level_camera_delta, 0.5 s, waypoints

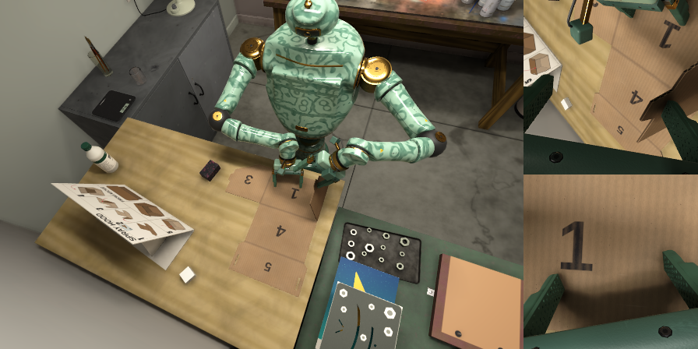R -21 1096 517, -5 91 -41, -99 0 11, 100. L 58 895 447, -69 72 0, 70 67 -25, 110. Base. Camera 1114, -11 88 46, 99 12 0

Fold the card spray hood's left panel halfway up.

R500510501502500501501 L501484499488500471500 B500500500
